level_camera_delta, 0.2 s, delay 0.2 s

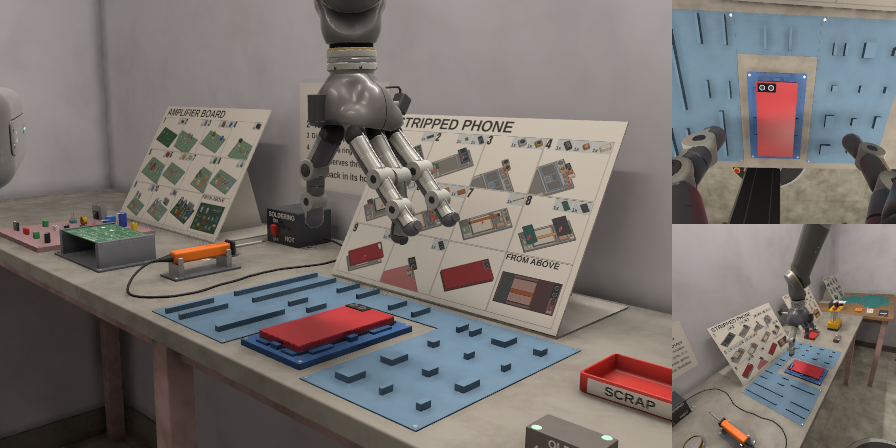R 22 158 868, 2 100 -1, 67 -2 -74, 129, tips 0 -77 177, 30 124 157, 0 76 178, -30 122 159. Base. Camera 308, 0 19 98, 100 0 0

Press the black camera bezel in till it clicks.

R483497485501500502523t500484499i500500500m500514500r500503497
